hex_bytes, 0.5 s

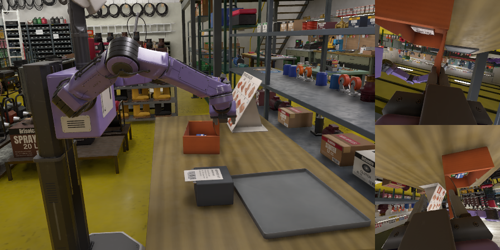R 137 320 1140, 16 64 75, -98 6 16, 56. L 138 319 1399, -15 34 -93, 99 0 -16, 8. Base. Camera 486, -1 28 96, 100 3 0

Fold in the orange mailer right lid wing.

6378DEA5D744497819664800800800800800800FEF800800800
